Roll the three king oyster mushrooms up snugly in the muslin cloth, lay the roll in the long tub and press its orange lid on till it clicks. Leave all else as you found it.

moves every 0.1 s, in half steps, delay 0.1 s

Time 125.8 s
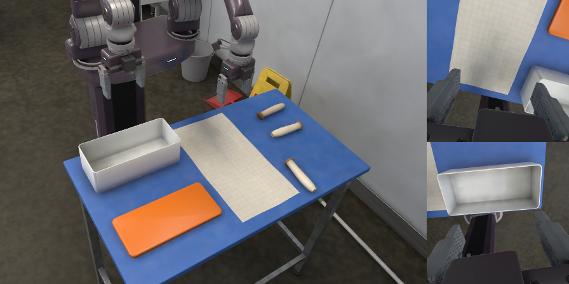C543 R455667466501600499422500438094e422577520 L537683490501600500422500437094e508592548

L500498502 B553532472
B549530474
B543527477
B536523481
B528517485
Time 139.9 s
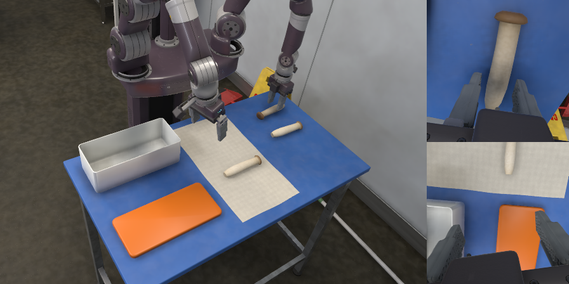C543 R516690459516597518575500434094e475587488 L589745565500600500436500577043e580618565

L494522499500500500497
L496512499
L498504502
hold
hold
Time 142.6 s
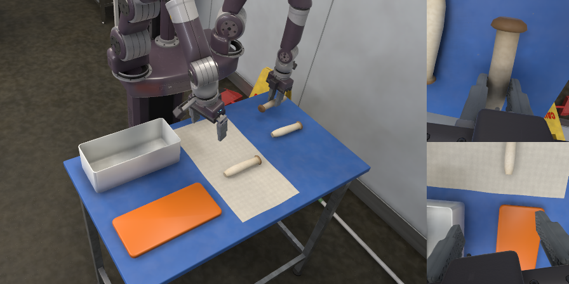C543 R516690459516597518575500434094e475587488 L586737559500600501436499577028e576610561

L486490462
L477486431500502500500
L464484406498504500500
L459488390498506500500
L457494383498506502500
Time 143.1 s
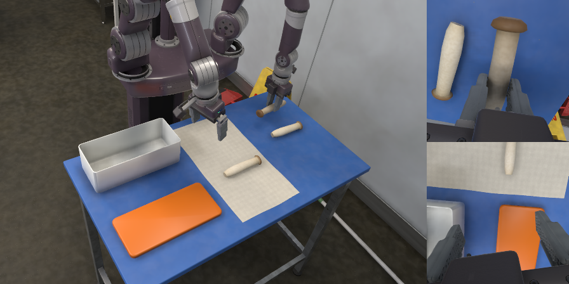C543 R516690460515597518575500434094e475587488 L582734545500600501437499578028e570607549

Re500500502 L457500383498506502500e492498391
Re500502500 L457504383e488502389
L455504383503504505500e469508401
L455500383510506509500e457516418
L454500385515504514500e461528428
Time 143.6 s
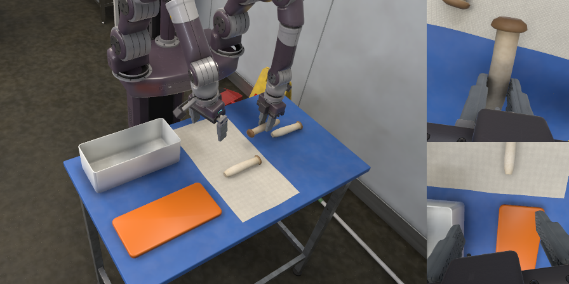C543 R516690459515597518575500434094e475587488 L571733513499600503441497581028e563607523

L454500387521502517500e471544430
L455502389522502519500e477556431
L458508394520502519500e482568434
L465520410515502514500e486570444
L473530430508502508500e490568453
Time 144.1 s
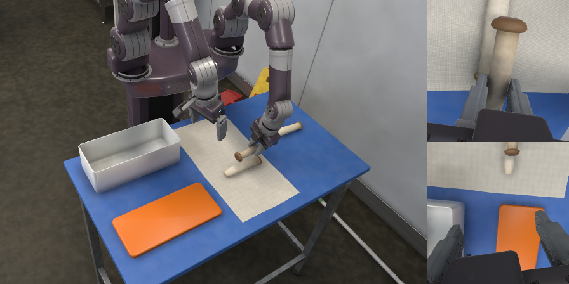C543 R516690459516597518575500434094e474587488 L559734483486596523445473579028e554619504

L480538454503500505500
L487542475
L492540488
L497532497
L500518502
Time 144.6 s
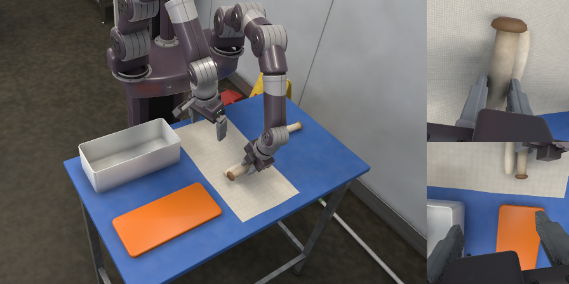C543 R516690459516597518575500434094e474587488 L554744471482594527447467578028e552634496

L500508502
L500502502
hold
hold
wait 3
L501498504
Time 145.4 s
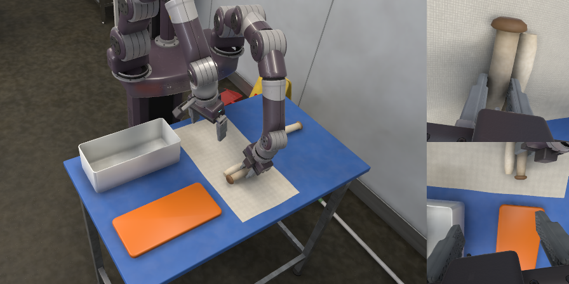C543 R516690459516597518575500434094e474587488 L554747471482595527447468578028e552637495

hold
L500498502
hold
L500498502500500500510
L500498502500500500507
hold
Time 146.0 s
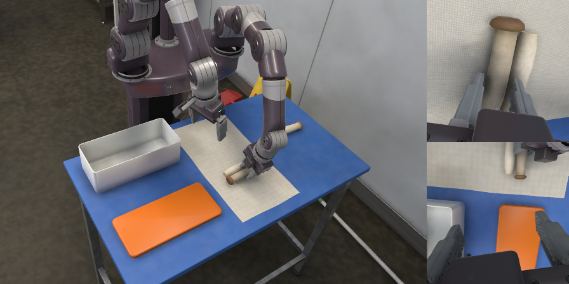C543 R516690459516597518575500434094e474587488 L554747472482595527447467578038e553637495

hold
hold
L500490500
L504478499
L512464503
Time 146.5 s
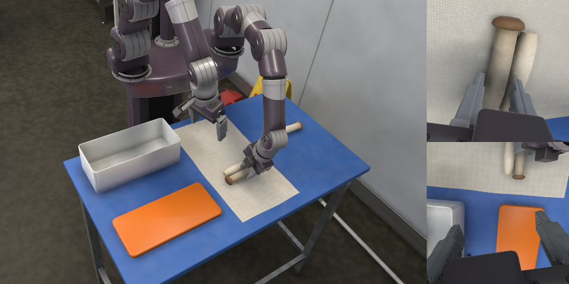C543 R516690459516597518575500434094e474587488 L555746471482595527447468578035e553636495

L522456513500500500517
L538460539498500500500
L554470568497502497500
L564480588493502494500
L570488600489502493500
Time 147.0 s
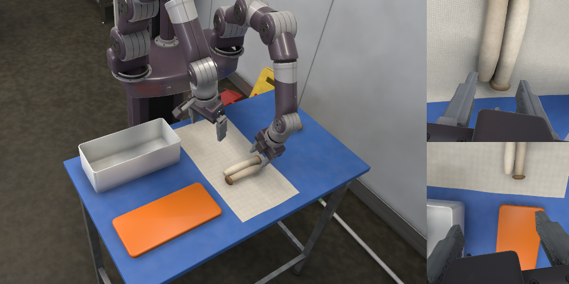C543 R516690459516597518575500434094e474587488 L565737481483596524447470580052e558626501

L573494603488504491500
L573496603488504491500
L573496603488504491500
L573496603488504489500
L573496603488504489500
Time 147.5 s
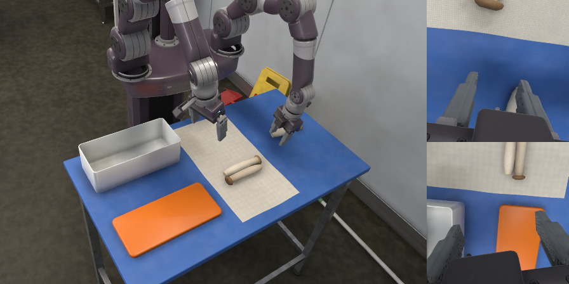C543 R516690459516597518575500434094e474587488 L586736508490599512448485584052e572615519

L573496603490504490500
L570496598490504491500
Re500502498 L564496588490502491500e545492574
L550496569492502492500
L531496546
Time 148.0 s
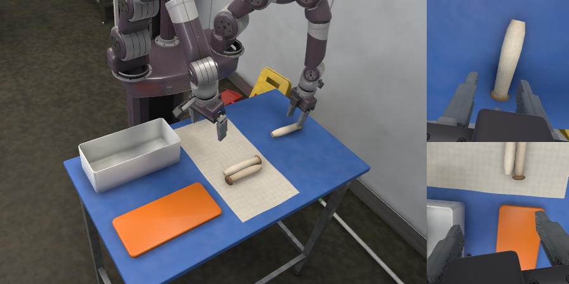C543 R516690460516597518575500434094e474587488 L605735533498600501449498586052e585611540

L514496522499502496500
L503498507
hold
hold
hold
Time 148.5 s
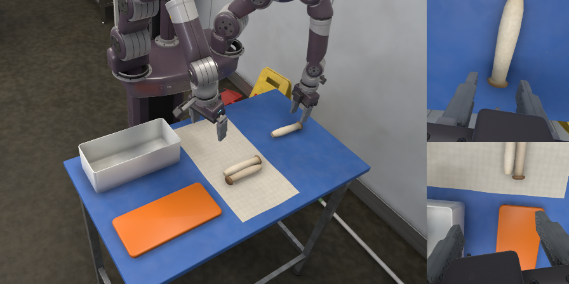C543 R516690459516597518575500434094e474587488 L608735538500600500450500587052e587611546

hold
L498498500
hold
L496498499
hold
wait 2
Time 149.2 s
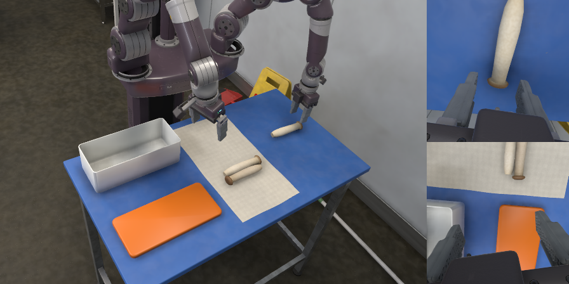C543 R516690459516597518575500434094e474587488 L607735537500600500450500587052e587611545

L494506501500500500497
L488516499500500500496
L480528496500500500497
L477540493
L479542495500500500497
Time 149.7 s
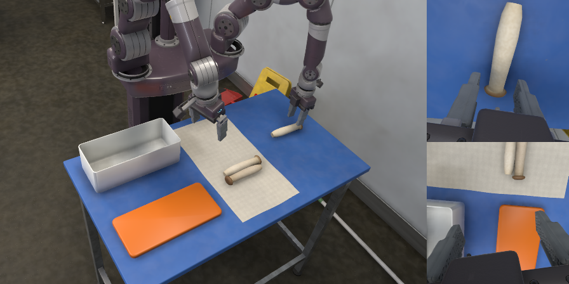C543 R516690459516597518575500434094e474587488 L605740537500600500450500587046e588614544

L484538496
L490532498500502500497
L494526499
L494518501500500500497
L496510501
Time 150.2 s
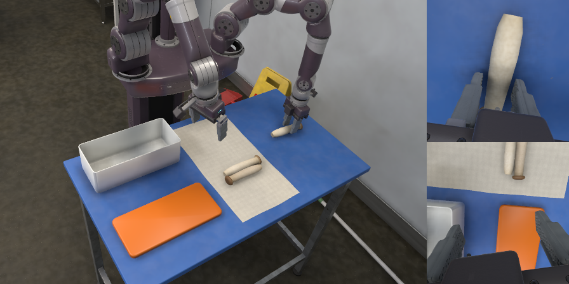C543 R516690459516597518575500434094e474587488 L602749536499600500451499587037e592622540

hold
L498500500
L498498500500500498497
L498498502500500498496
L498498502500500500497
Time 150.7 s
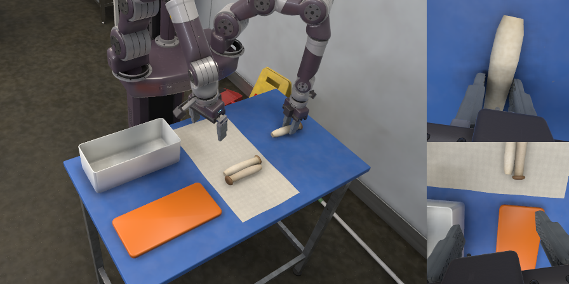C543 R516690459516597518575500434094e474587488 L602751536500600500451500587033e592624540

hold
L498498500500500500497
hold
L498496502
L496490499
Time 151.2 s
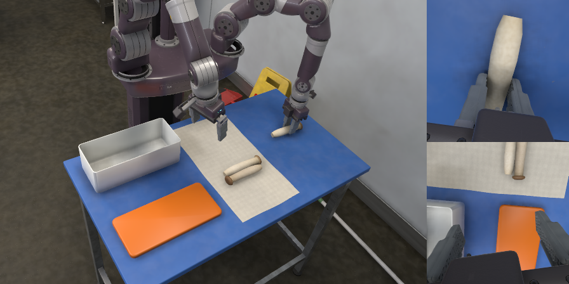C543 R516690459516597518575500434094e474587488 L602751536500600500451500587029e592624540

L495482497500500500497
L491470494500500500496
L488458489500500500508
L487452487
L486454489
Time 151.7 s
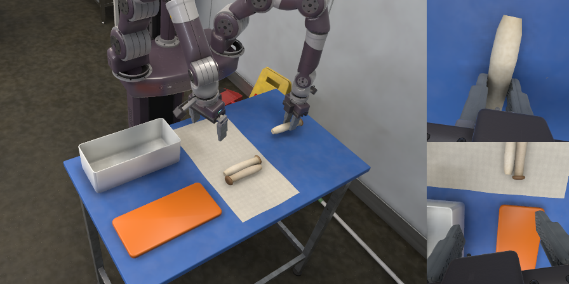C543 R516690459515597518575500434094e474587488 L600743534500600500451500587028e589618539

L490466491
L493478494
L497488497
hold
hold
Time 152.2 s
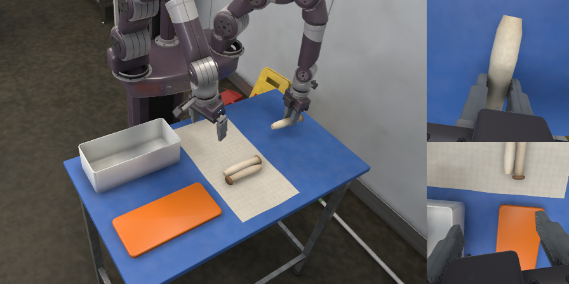C543 R516690459516597518575500434094e474587488 L599737532499600500451499587028e584611539

hold
R498498502500500498460 L486494489
R498498502500500498460 L472488469
R496498499500500500460 L451484444498498500500
R496498499500500500472 L431482423498496500500
L422486408500494500500
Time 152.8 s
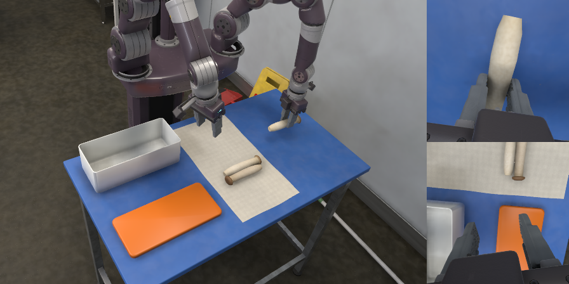C543 R516690459516597518575500434050e474587488 L593735525500600500450500587028e579610534

L418490401
R498500502 L416496401498496500500
L416498401498496500500
L416500401498496502500
L417504403
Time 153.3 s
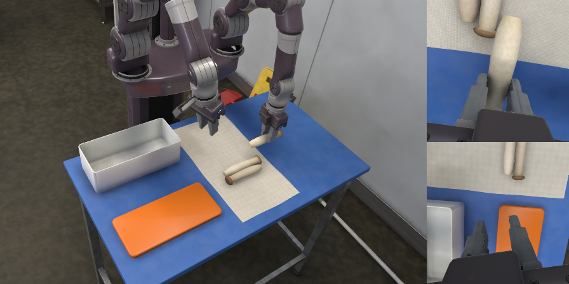C543 R516690459516597518575500434030e474587488 L571733499501600500446500584028e560609516

L422508408498498502500
L432512419
L450522441498498502500
L469530464
L485532484
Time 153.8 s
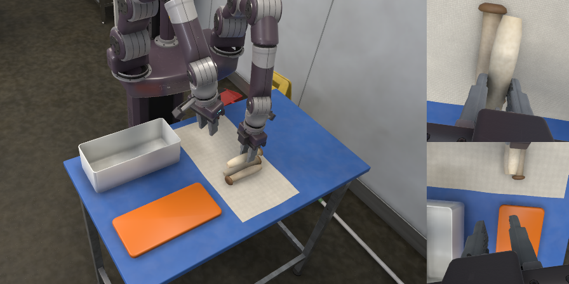C543 R516690459516597518575500434030e474587488 L552737477501600500444500583028e545615504

L495528495
L500520500500500500500
L502510502
L500502502
hold
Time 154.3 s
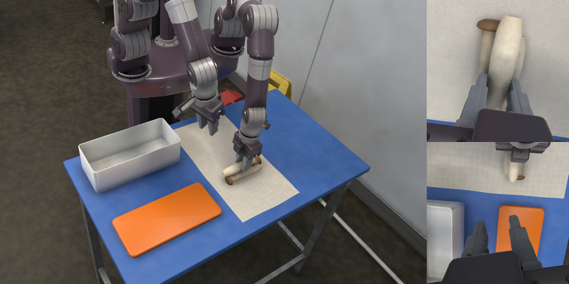C543 R516690459516597518575500434030e474587488 L550744474500600500444500583028e544622500

L500498502
hold
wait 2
R499498504
R501498504 L502498502
hold
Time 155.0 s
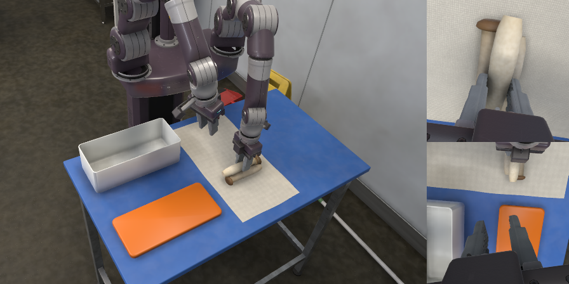C543 R516690459516597518575500434030e474587488 L550744474500600500444500583028e544622500

R500498502
hold
hold
L500498502500500500510
hold
hold
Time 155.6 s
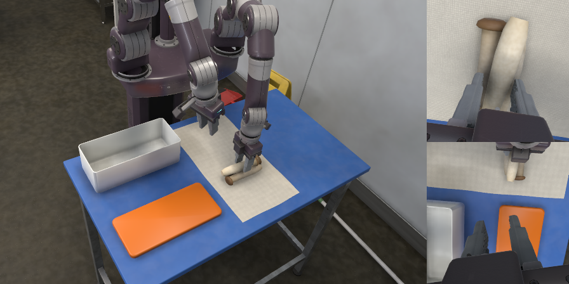C543 R516690459516597518575500434030e474587488 L550744474500600500444500583038e544622501

hold
R504506499498500502500 L500494502
R514518491497502503500 L500486502
R532538478495506503500 L502476502
R549562464492510506500 L504466501
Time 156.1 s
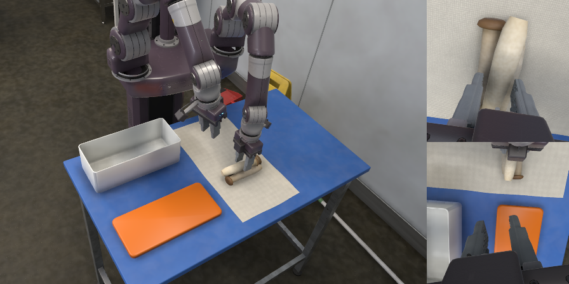C543 R518693458515597517574500433030e476588487 L551742474501600500444501583038e544621501

R561578457492512508500 L520464494500500500497
R566584452490514508500 L542472485
R569588448490514510500 L563484475500500500497
R571588449490514510500 L581494469
R571588450488514508500 L590504467
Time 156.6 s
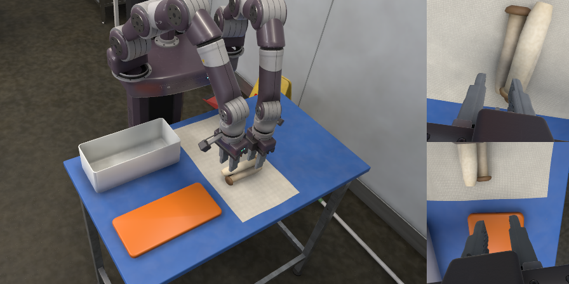C543 R535715444507599509566502425030e494606474 L561735470500600500444500583032e549617504

R569588450488514508500 L590512465
R562584455488514506500 L588522467
R550578462491512504500 L583532468500500500500
R532568475493508503500 L572538473
R515560489 L554538479
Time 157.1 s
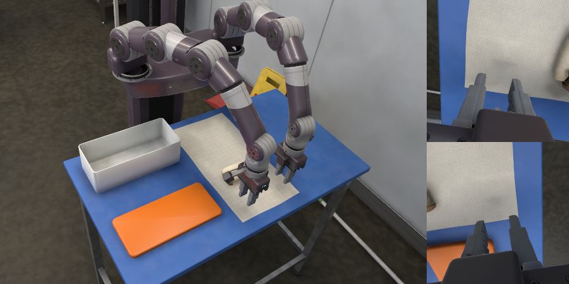C543 R551738432500600501557501418030e509636467 L586741460499600501444499583032e563629501

R505546497496500499500 L534530487
R498528502 L513518495
R498514502 L500508500
L498504502
hold
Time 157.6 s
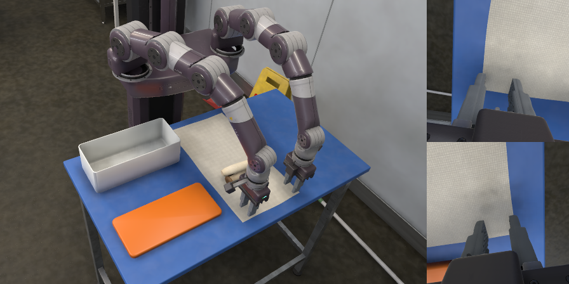C543 R553748431500600500556500417030e511647467 L592747458500600500444500583032e568639500

L498498500
hold
hold
hold
R496498501 L496498501
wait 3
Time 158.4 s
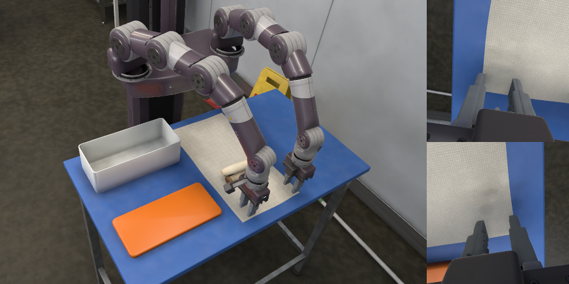C543 R553748431500600499556500417030e511647467 L592747457500600500444500583032e568640500

R498502502 L497502503
R498512502502502500500 L499510504
R498516502 L499516504
R500516502 L500514502
R498512502 L497512503
R498506502 L497508503
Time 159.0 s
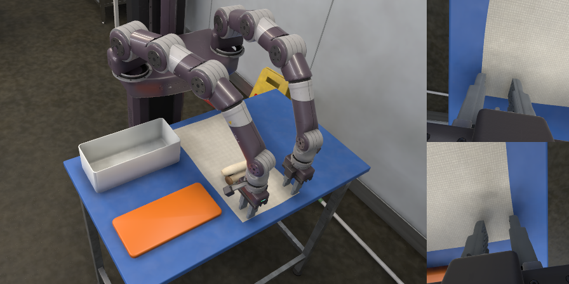C543 R552751431499600501555501417030e511651466 L592751458500600500444500583032e568642500

R498504502 L498504502498500500500
R500504502 L498502500
R498504502 L500502502
R498506502 L500504502
L498504502
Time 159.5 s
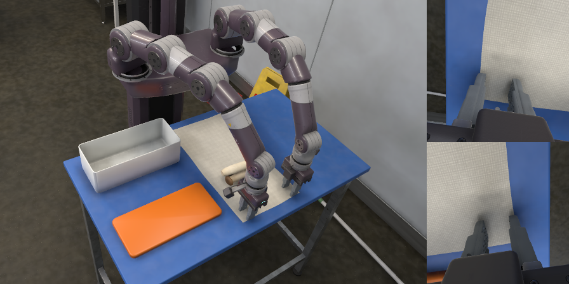C543 R553753431500600500555500417030e511652466 L592752458500600500444500583032e568644499

L498504500
hold
L500502502500500500497
hold
hold
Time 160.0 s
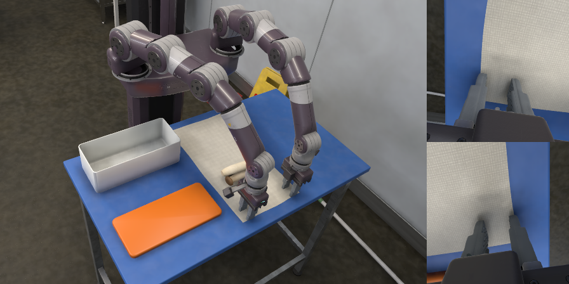C543 R553753431500600500555500417030e511652466 L592753458500600499444501583029e568644499

L498502502
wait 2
R495506505500500500493 L497502503502500500494
R492504508 L494504507
R489504512502500502493 L491504512500500500493
R489504514 L488504516
R488504516502500500494 L491504514502500500493
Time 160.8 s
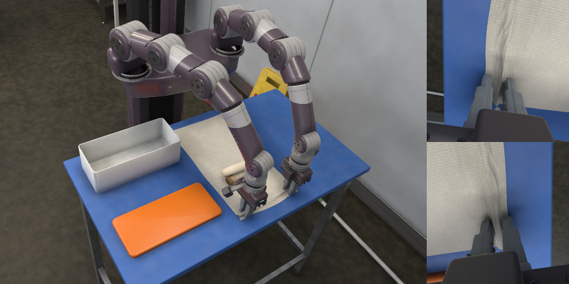C543 R552753432500600500555500417016e511651466 L591753459500600499444501583017e568644499

R489504512 L491504512
R492504508502500500497 L491504510500500502497
hold
R495504505500500502497 L497504505502500500497
hold
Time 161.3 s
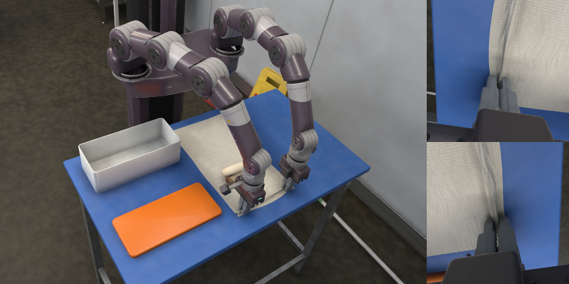C543 R551753434501600500555500417007e511649467 L590753461500600499444501583005e568642500

hold
hold
R495496505 L497496505
R492484506502500500500 L494486507500500500504
R492466508502498500500 L493466511
R488448516 L488450518
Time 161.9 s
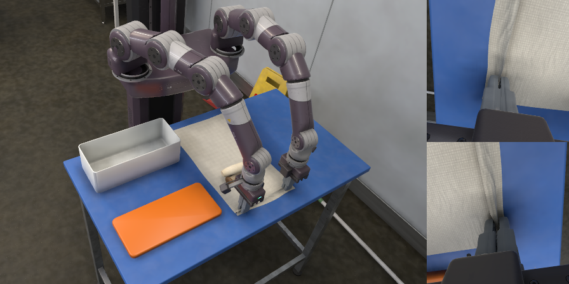C543 R550752434500600500555500417006e511647467 L590752461500600499444501583002e568640500

R479438528 L479440528502498502500
R471436538 L471436538
R465440547 L464438549502500500500
R460446557 L460446559
R455458564 L455460564
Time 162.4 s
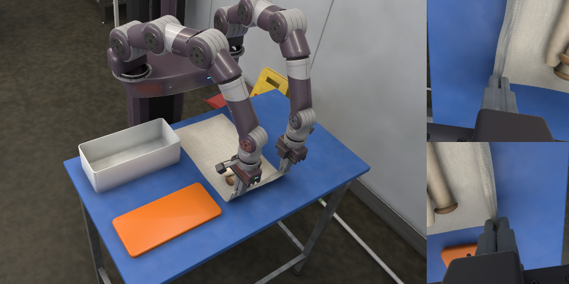C543 R545737442500600500556500417006e508628472 L584737469500600499444501583002e564623506

R450472568 L451472569
R449490570 L451490571
R451506569 L451506569
R458522560 L457524562
R464534551 L463536553
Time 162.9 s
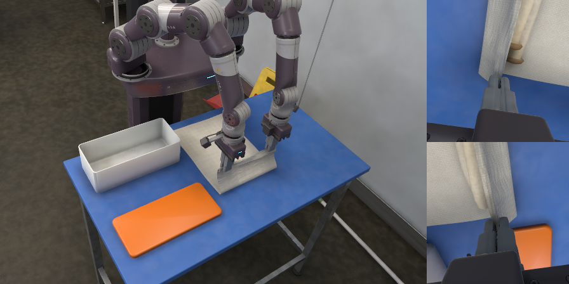C543 R532731461500600500556500417006e504614480 L572732488500600500444500583002e558611513

R471542538 L473542539
R480542526 L482542527
R486534517 L488532516
R491522510 L491520510
R495508505 L496510507
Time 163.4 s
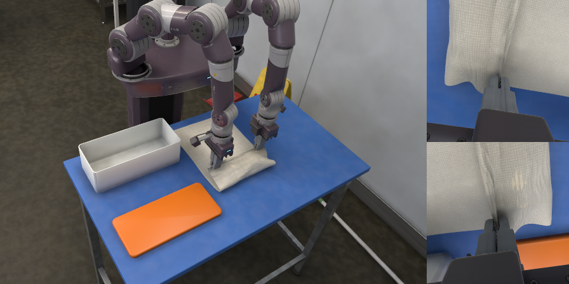C543 R526742470500600501556501417006e507619482 L566743497499600500444500583002e559617511

hold
hold
hold
R498500500500500500512 L498498500500500500516
hold
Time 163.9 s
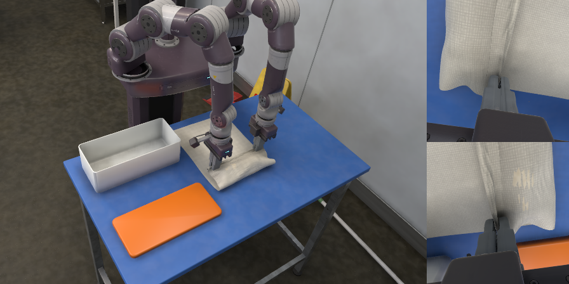C543 R526743470500600501556501417006e507620482 L565744498499600500444500583002e559618510

R498498502 L500498502
hold
R497494503 L497494503
R497488503 L495486505
R494476509 L492476508
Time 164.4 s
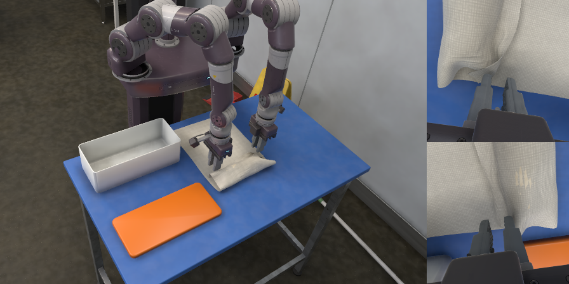C543 R526742471500600501556501417018e507619482 L565743498499600500444500583018e559618510

R488466516 L487468513
R476472525500500500512 L476472523500500500512
R461490536 L465488535
R455510543500502500500e494496507 L459510538500502498500e484504488
R455528545e508516512 L456530539e487524475
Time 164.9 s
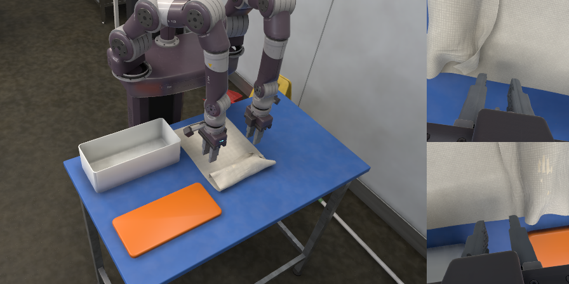C543 R519738477500600501556500417030e504613486 L559738504500600500444500583030e555612514

R458538542500502500500e507530514 L461538536500504500500e490536471
R461540536500504500500 L466538533500504500500
R469532530500504500500 L473532527500504500500
R479522522 L481522520
R489512512 L487512511
